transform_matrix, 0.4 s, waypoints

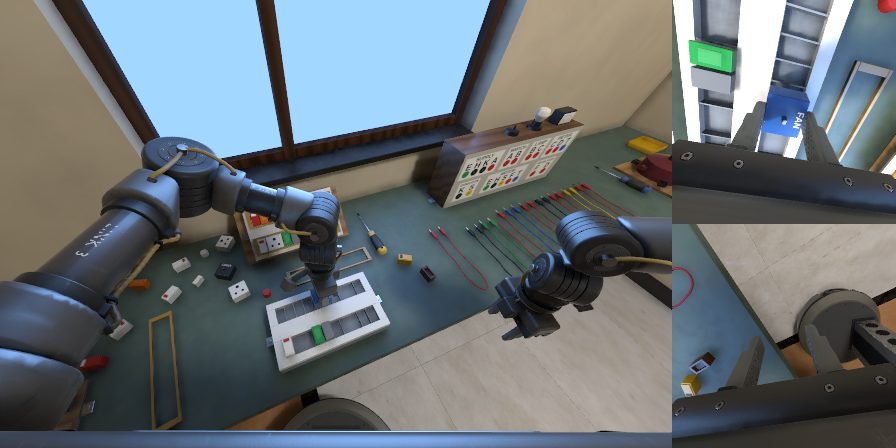R 341 -386 121, 0 0 -100, -99 -11 0, 50. L 436 40 80, -1 3 -100, 93 37 0, 43. Base. Head 0 48. Camera 129 -1 702, 67 0 -74, 0 -100 0
right matrix: 0.109 -0.994 0.000 0.341 -0.994 -0.109 0.000 -0.386 0.000 0.000 -1.000 0.121; gripper: 0.050
left matrix: -0.371 0.928 -0.009 0.436 0.928 0.371 0.027 0.040 0.028 0.002 -1.000 0.080; gripper: 0.043
base: 0.000 0.000 0.000
head: 0.001 0.837

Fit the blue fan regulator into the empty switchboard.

right matrix: 0.107 -0.994 0.000 0.342 -0.994 -0.107 -0.002 -0.386 0.002 0.000 -1.000 0.121
left matrix: -0.371 0.929 -0.008 0.436 0.928 0.371 0.026 0.041 0.027 0.002 -1.000 0.056; gripper: 0.033
head: 0.000 0.837
